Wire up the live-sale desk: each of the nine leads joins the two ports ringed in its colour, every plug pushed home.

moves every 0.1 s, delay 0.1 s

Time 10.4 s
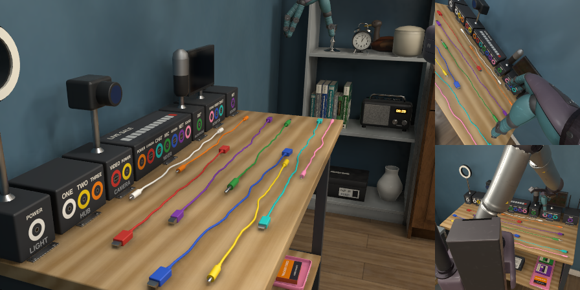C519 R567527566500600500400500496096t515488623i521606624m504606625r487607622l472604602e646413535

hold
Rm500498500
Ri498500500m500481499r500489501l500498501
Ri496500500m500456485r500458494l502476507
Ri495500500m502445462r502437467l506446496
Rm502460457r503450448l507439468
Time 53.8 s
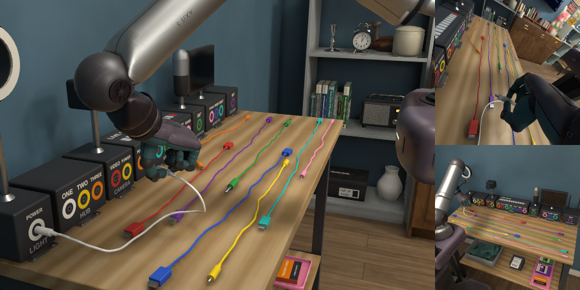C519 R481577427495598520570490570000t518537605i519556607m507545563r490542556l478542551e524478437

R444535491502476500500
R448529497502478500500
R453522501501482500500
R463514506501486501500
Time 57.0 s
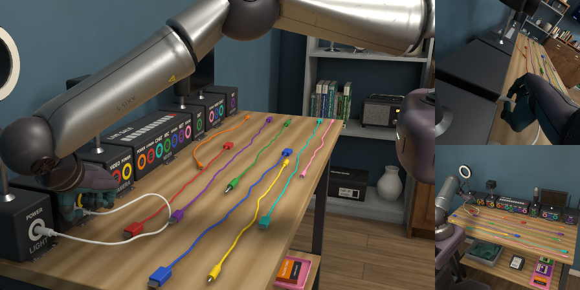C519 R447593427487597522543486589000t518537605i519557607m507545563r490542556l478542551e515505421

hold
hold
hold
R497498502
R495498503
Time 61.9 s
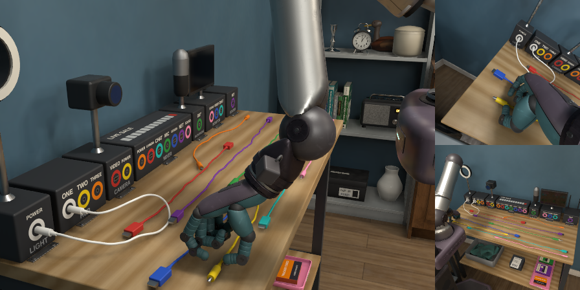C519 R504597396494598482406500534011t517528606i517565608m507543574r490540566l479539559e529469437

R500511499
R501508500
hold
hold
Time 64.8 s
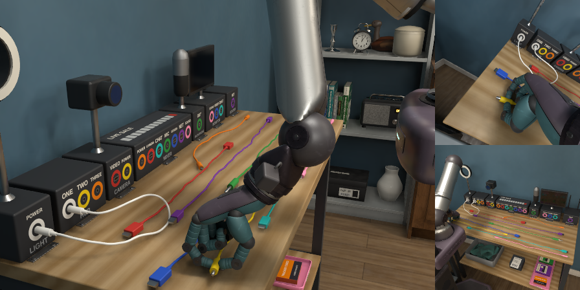C519 R504597395494598482406500534000t517535606i521556608m507545562r490542556l478541551e529469436

R500458501499510498500e534457494
R499450503498519495500e544450490
R493449508496527493500t503509496i500491495r500501500e547453491
R479458518494533491500e537466498
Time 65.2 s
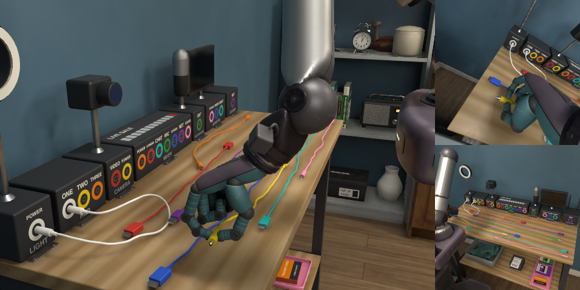C519 R503585395494598482410503544000t517535606i521556608m507545562r490542556l478541551e539455434

R465473530492536491500t503511494i501489493e519485509
R454487539491537491500t502514492i502487492e501502518
R450496544490538492500t502516491i503486491e489514524
R449501546490538493500t502513493i503488493
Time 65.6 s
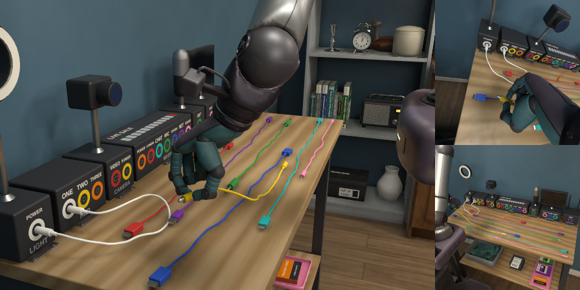C519 R493574403496597476434515574000t518535606i519555607m507545562r490543556l478541551e548447436

R450507546490538495500t502515492i503486491
R452516545489538496500t502517490i503484489
R456526542489539498500t502519489i504483488
R460537538489539499500
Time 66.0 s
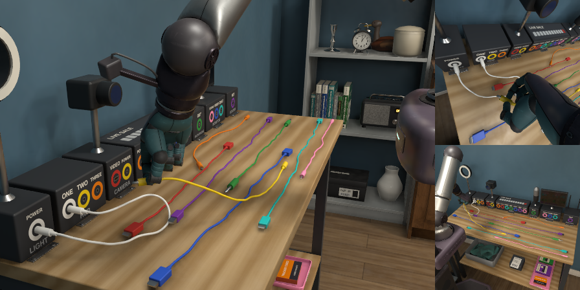C519 R476575418490594468473529592000t518535605i519555607m507545562r490543556l478541551e541455445

R463542532489537501500
R465538527490533502500
R468529522492528502500
R472518516494522502500
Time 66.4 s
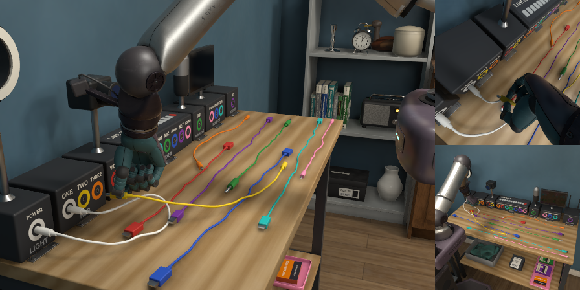C519 R462588429475590463514541590000t518536605i519555607m507545562r490543556l478541551e532471450

R479509511496515502500t503518490
R488504506497509501500t502515492i503485491r500500499l500501500
R495500503499504501500t501510495i502489494m500501499r500501499l500501499
Rt501509496i502491495
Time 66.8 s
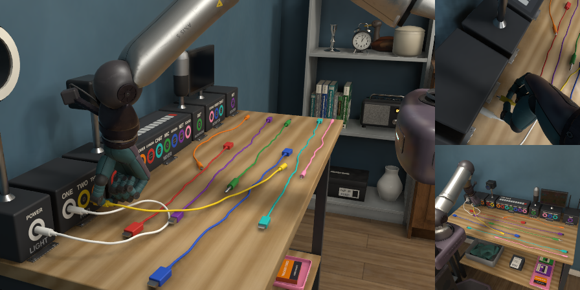C519 R453593433466587464531546583000t518535606i519555607m507545562r490543556l478542551e528479452

hold
Rm500500501l500500501
hold
R501499501499503498500
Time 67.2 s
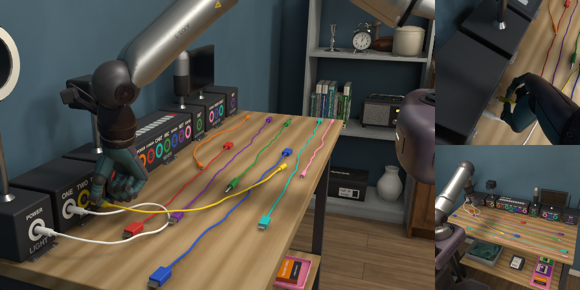C519 R453593434466587464532547583000t517535606i521555608m507546562r490544555l478542550e528479452

R500499502497510494500
R499499502496515491500
R499499502496514492500
R499499502497509494500
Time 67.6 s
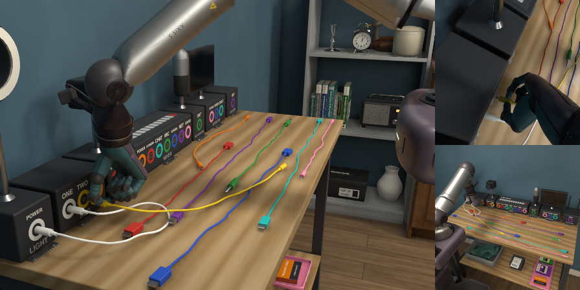C519 R452593434467588465539547580000t517535606i521555608m507546562r490544555l478542551e527481452

R498499502
R497499502
R496500502
R497499502
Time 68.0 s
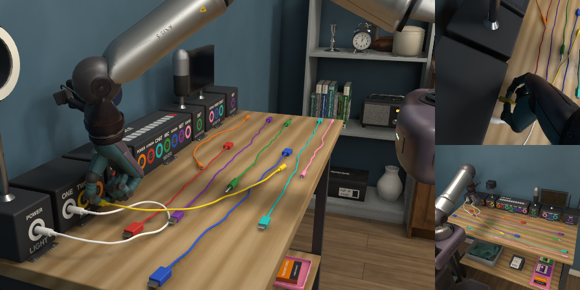C519 R451593435469589466550546573000t517535606i521555608m507546562r490544555l478542551e525484452

R497499502
R497498502
R496498502
Rt503510495r500499500
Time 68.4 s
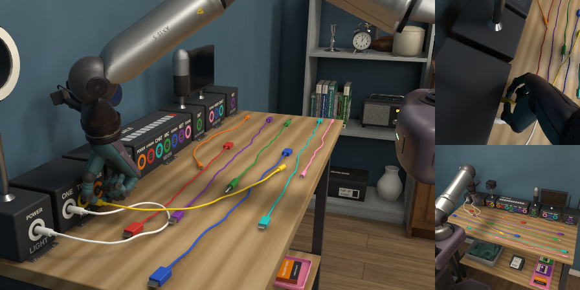C519 R450593435469589465550546573000t517535606i521555608m507546562r490544555l478542551e525486452

Rt504511495i500490495
R499499501t504513493i501488493
Rt505515492i502486492
Rt505517490i504485490
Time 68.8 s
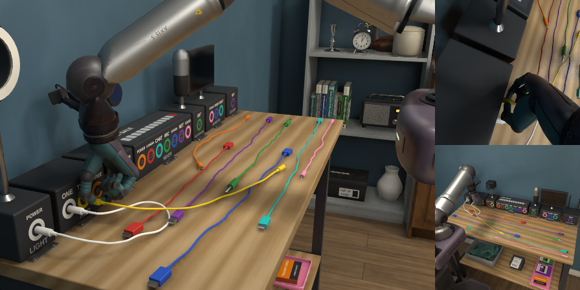C519 R449593435469589466550546574000t517535606i519555608m507546562r490543555l478542551e525486452

Rt505519489i504483489
Rt505521487i504482487
R498499503
R496499503
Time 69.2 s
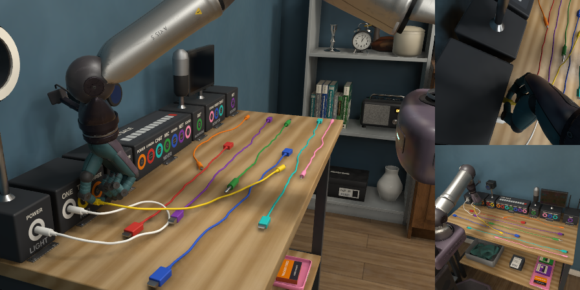C519 R449593435469589466550546574000t517535606i519555608m507546562r490543555l478542551e525486452

R494498504
R493498504
R492497505
R491497505
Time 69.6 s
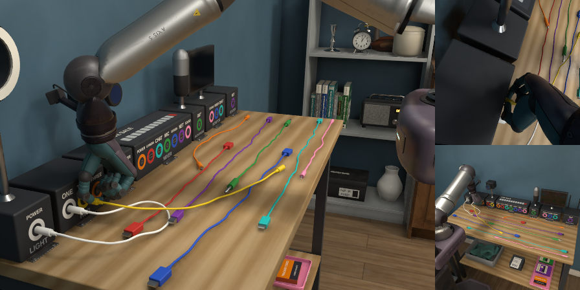C519 R448593435469589465550546574000t516536606i519555608m507546562r490543555l478542551e524487452

R492497504
hold
R498498502
R503499501t505519488i504480486
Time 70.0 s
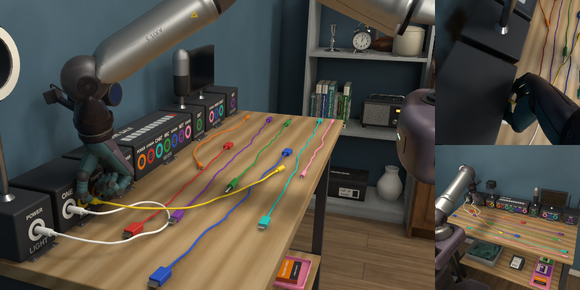C519 R447593436470589465550546573000t515536605i519556608m507546562r490543555l478542551e524488451

R505499501
hold
hold
Rt504517490i503483489
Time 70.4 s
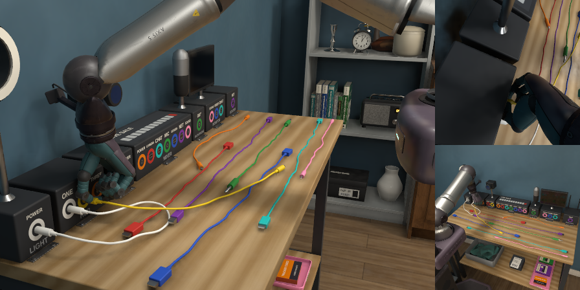C519 R448593436469589466550546573000t516536606i519555608m507546562r490543555l478542551e524487452

Rt504516491i503484490
Rt504518489i504483488
Rt502511494i502489494
R502500500t501502499i501498499
Rt500498500i500502500
Rt500497500i500504499
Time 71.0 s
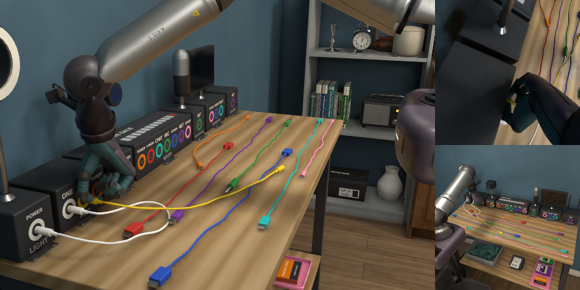C519 R448593436469589466550546574000t516535606i519555608m507546562r490543555l478542551e524487452

Rt500493499i499509499m500499502r500499502l500499501
Rt501491501i499510499m500498506l501498505
Rt501496500i499506500m500498507r500499505l501499503
Rt501500500m500499507r500497505l501498505
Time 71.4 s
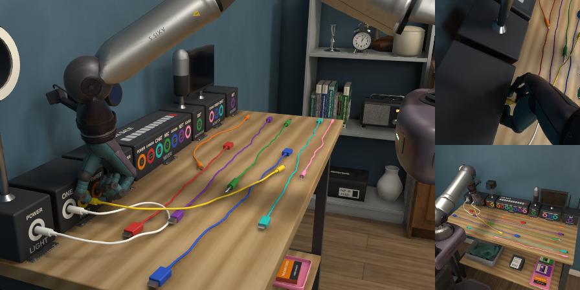C519 R448593436469589466550546574012t516528606i518564607m507544565r490542557l478541552e524487452

R504496501500502500500m499500506r500498506l500500503
R511489503502506500500i500499500r500499505l500500503
R523482505503512499500t500501500l500500502e509476497
R539478509505519498500
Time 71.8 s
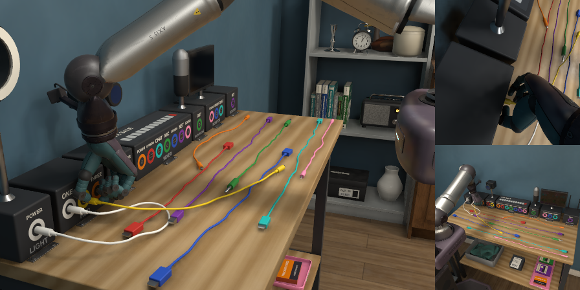C519 R449592436468589467552546573012t517527606i518566608m506543573r490540564l478540557e525486452

R554478514506525496500r500500501
R567481520507530495500l501500501
R574486525508533493500
R577490531507535492500l501499501
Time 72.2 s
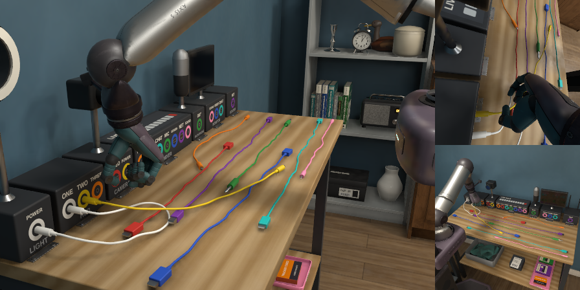C519 R464585440464592481570539560011t517528606i518566607m506543574r490540566l478540559e531473452

R575493537507536491500
R571495545506536491500m500500501e522480513
R566497551505536490500
R562498555504536490500
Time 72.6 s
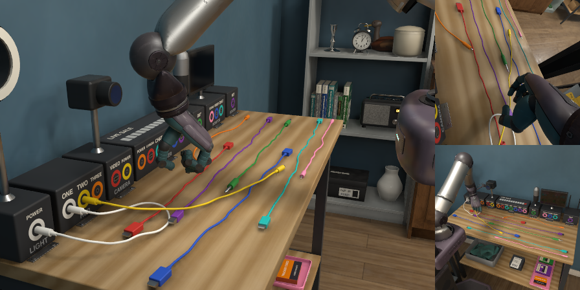C519 R489583453470595502591528529011t517528606i518566607m506543574r490540566l479539560e539463455

R561500557503536489500
R561502557502536489500e523504537
R562505555501536489500e527511546
R563509552500536489500e531516551
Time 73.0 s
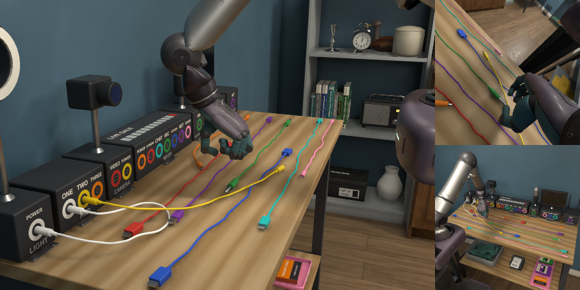C519 R510583472485598516598517490011t517528606i518566608m506543574r490540566l479539560e546461464

R560513547499534490500e534521552
R553516540499529491500e530523546
R543519530499524493500e524523537
R529520519499518495500e517524529
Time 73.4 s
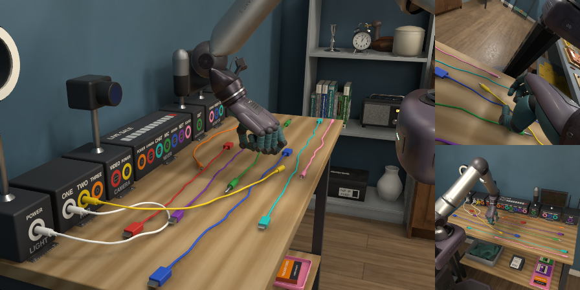C519 R530587488504598518588505452011t517528606i518566608m506543574r490540566l479539560e557467481

R517518511499513497500e512523523
R508511505e507516514
hold
hold
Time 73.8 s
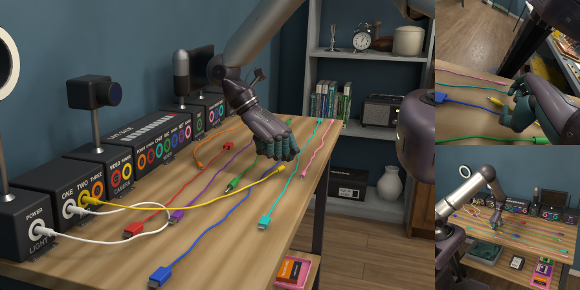C519 R538593494511598515578501438011t517528606i518566608m506543574r490540566l479539560e562474489

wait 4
R500500499
hold
hold
hold
R503504501500498499500t500502500i500499500
R506509504500497499500t501507498i501494498m500500498r500501498l500500498
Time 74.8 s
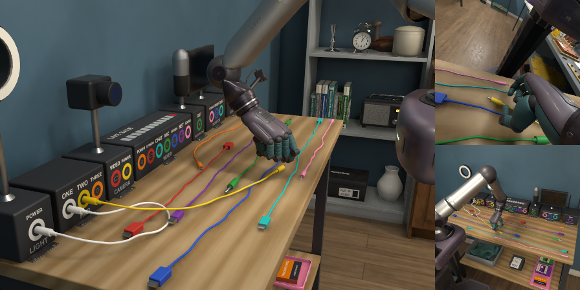C519 R538593494511598515578501437011t517528606i518566608m506543574r490540566l479539560e562475489

R507514506500496499500t500504499i500497499m500500499r500501500l500500499
R507516506500496500500t501508497i501492497m500500498r500501498l500501498
R505516504t500497501i500502501m500501501r500500501l500500501
R503515502
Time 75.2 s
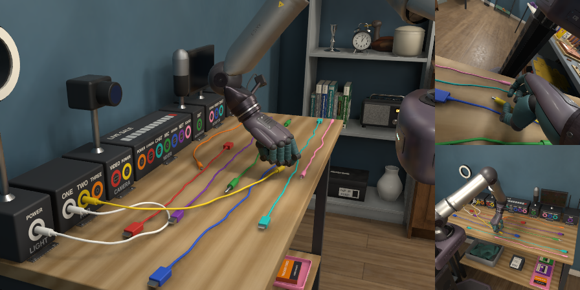C519 R540597495512598515580500440003t518534605i518561606m506543573r490541565l479539558e562478490

R502512501i499504502
R501509500m500500501
hold
hold
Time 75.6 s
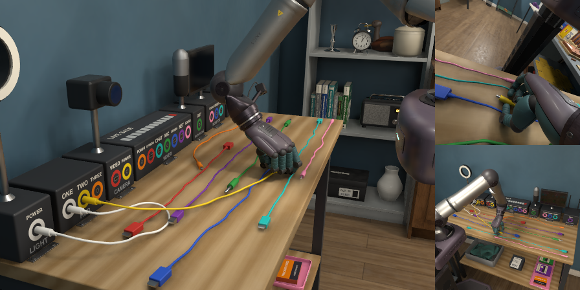C519 R541602496511598515581500441009t518530606i518564608m506544574r490540566l479539559e561481492

hold
Rt500504500i500495500
hold
Ri501495500
Rt500503500i501495500
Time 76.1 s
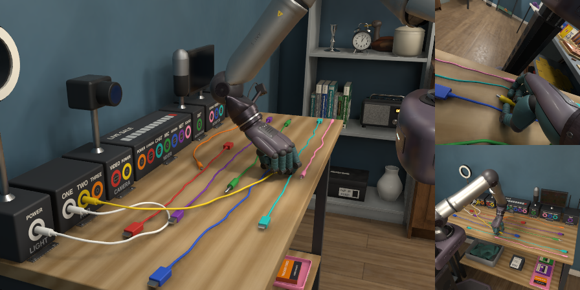C519 R541602496511598516581500441006t518532606i518562608m506544574r490540566l479539559e560481492

Ri501495500
Rt500498501i501495500
Rt500498500i500499499
Rt500507497i501492496m500500499r500500499l500500499
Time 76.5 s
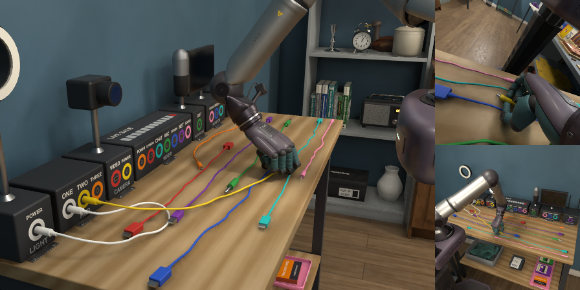C519 R541601496512598515581500441003t518534606i519558608m506544574r490540566l479539559e560481492

Rt501515492i502486491m500500497r500500497l500500497
Rt502520489i504481488l501500497
Rm500500497r500500497
Rm500500497r500500497l501501498
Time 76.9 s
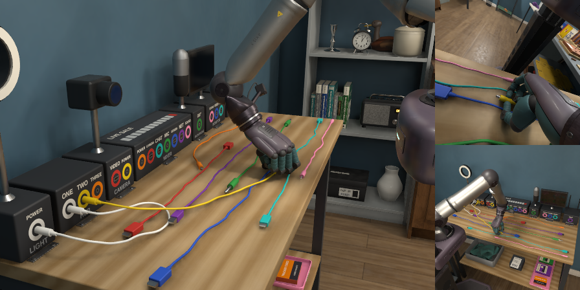C519 R540602496512598515581500441000t518536605i520556607m506544572r490540563l479539557e560481492

Rt503519489m500500497l500500498
Ri504482488m500500497r500500497l500500498
Rm500500497l500500498
R501500498m500500497r499500497l500501498
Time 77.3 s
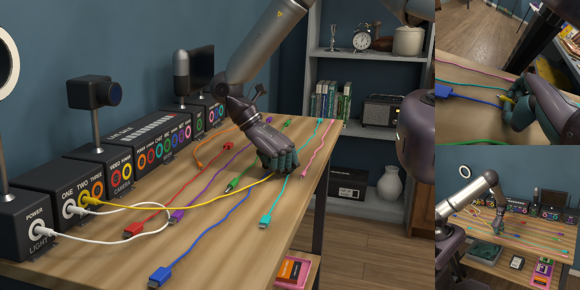C519 R541602496512598516581500442000t517536605i519556607m506544568r491540560l479539554e560481492

R501499498
R501497498m500500497r500501498l500501498
R500494499
R500491499
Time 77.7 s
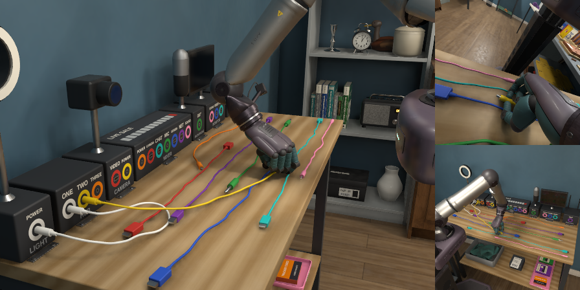C519 R541601496511598515581500442000t517536605i519556607m506544565r490540557l479540552e561481492

R499485499500496500500t502515492i503484491m500501499r499501499l500501499
R496479497500488500500t501511495i502488494m500501498
R487475492500477500500t501508496i502491495m500501499l500501499
R473475485500467500500r500502499
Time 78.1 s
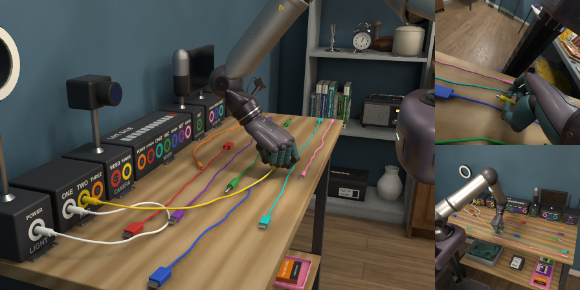C519 R540597496511598516584500445000t517536606i520556608m506545562r490542556l478541551e561477490

R460480478500460500500t502509495
R452485474500456500500
R449490472501454500500
R449494471501453500500
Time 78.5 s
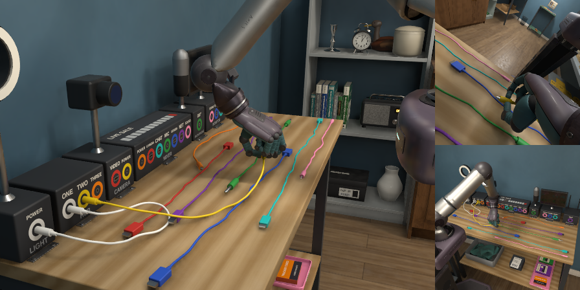C519 R528590490503598518599500484000t516536606i520556608m506545562r490543555l478542550e554472482

R449497470500453500500
R448498470500453500500
R448499471500453500500
R448500472500453500500t503511494i501490494l500500501
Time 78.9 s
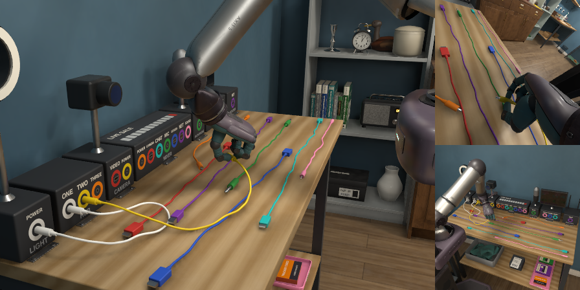C519 R510589481493598518593500538000t517536606i520556608m506545562r490543555l478542550e544472472

R448502474500454500500t503513493i501488493m500500501
R450503476500456501500t503515492i500486492
R453504480500462501500t503517490i500485490
R457505484500471501500t503518489i503483489
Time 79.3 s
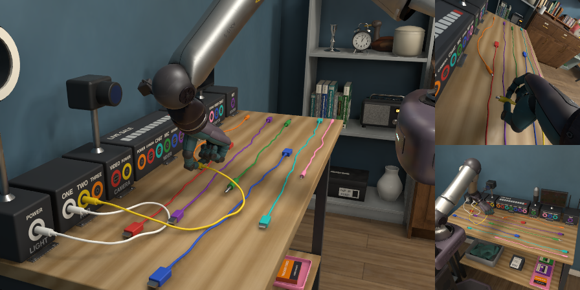C519 R495589473486598512565499576000t517536606i520556608m506545562r490543555l478542551e538473464

R457506490500482501500t504520487i504482487
R454507495500491501500t504518489i504483488
R456506500t503514492i503487491m500500499l500500499
R464505504t502509496i502491495r500500499
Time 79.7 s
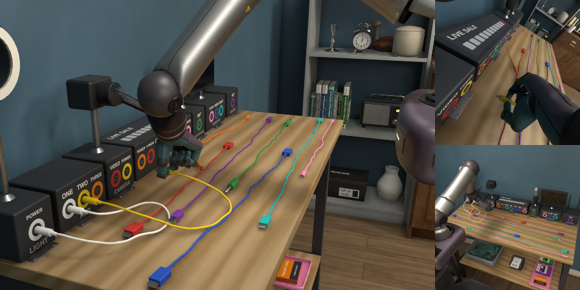C519 R477592467483598507537500593000t517536606i519556608m506545563r490543556l478542551e533477461

R476503505t501511494i502489493
R488501504t501509496i502491495l501500500
Rt501509495r500500501
Rl501500501
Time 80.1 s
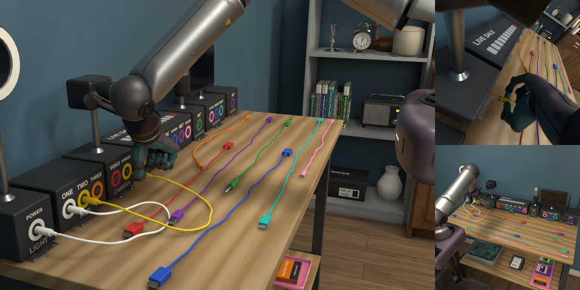C519 R467593468483598507536500593000t517536606i523556608m506545562r490543555l477542550e529483459

hold
hold
hold
hold
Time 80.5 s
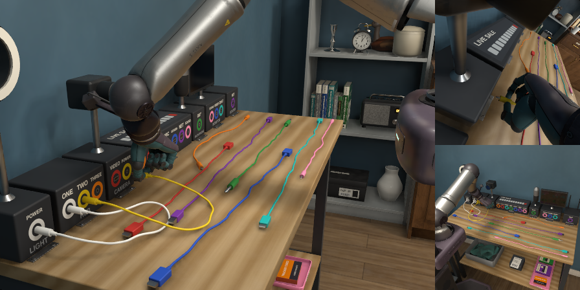C519 R467593468482598507536500593000t517535606i520556608m506545562r490543556l478542551e529483459

R501499501
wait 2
R500500502501506501500
R499500504501512501500
R498500504501512501500
R497499503500509501500
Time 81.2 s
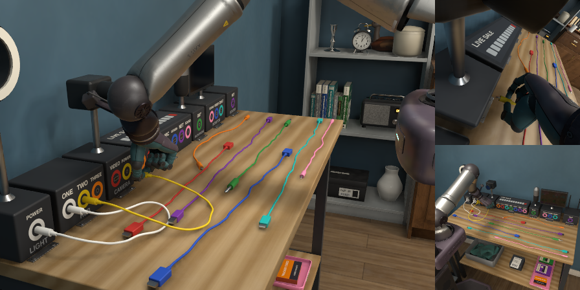C519 R466593469482598508539500592000t517535606i520556608m506545562r490543556l478542551e529484459

R497499502
R496499502
R496499502
R496499502
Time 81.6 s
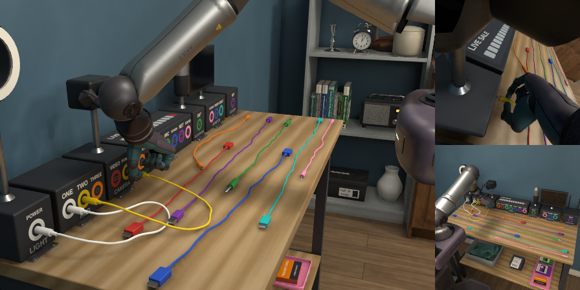C519 R465593470482598510548500588000t517535606i520556608m506545562r490543556l478542551e527486458

R497499502
R497499502
R497499502
R496499502t503511494i501490494m500500501
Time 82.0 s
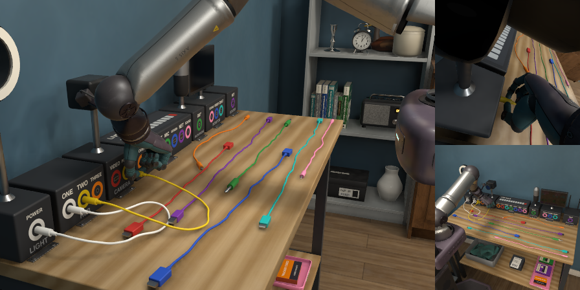C519 R463593470482598510548500588000t516535606i520556608m506545562r490543556l478542551e527487458

R497499501500500500500t503513493i501488493
Rt504515492i502486492
Rt504516491i502485490
Rt505518489i502483488
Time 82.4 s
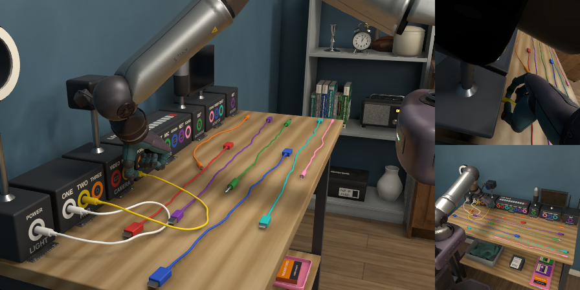C519 R463593471482598510548500587000t516536606i521556608m506545563r490543556l478542551e527488458

Rt505520488i504482487
hold
R498498502
R496498503
R494498503
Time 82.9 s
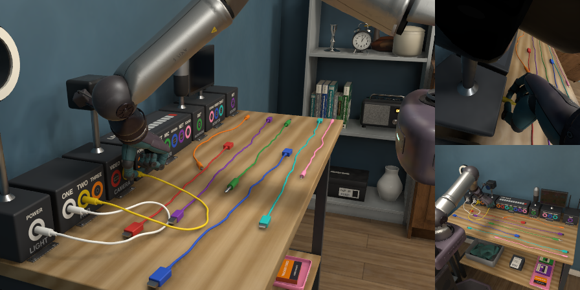C519 R463593470482598510548500588000t516536606i519556608m506545563r490543556l478542551e527488458

R493498504
R491498504
R490497504
R491498503
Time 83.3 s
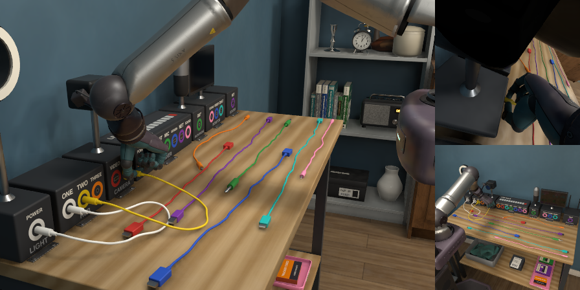C519 R461593471482598510548500588000t515536606i519556608m506545563r490543556l478542551e526489458

hold
R496499502
R501499501
R504500501
